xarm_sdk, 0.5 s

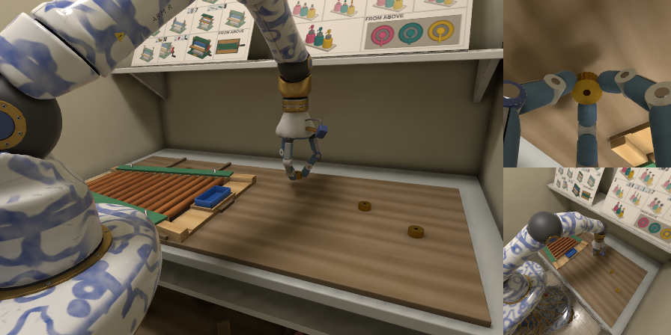R 584 -148 873, 0 0 -100, -44 90 0, 21, tips 0 -19 146, 16 10 146, -16 9 146. Base. Camera -131 -392 1147, 84 43 -32, 44 -90 -5
arm.set_servo_cartesian([583.6, -147.8, 872.7, -179.8, 0.0, -153.8])
arm.set_gripper_position(126)
arm.move_thumb(0.0, -18.9, 146.4)
arm.move_index(16.0, 9.7, 146.3)
arm.move_middle(-15.5, 9.1, 146.3)
base.move(0.0, 0.0, 0.0)

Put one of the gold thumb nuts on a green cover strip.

arm.set_servo_cartesian([587.9, -23.3, 878.6, -180.2, -0.2, -124.8])
arm.set_gripper_position(37)
arm.move_thumb(0.0, -12.3, 143.6)
arm.move_index(8.5, 4.9, 142.9)
arm.move_middle(-7.3, 4.4, 141.8)
base.move(-0.1, -0.1, 0.0)
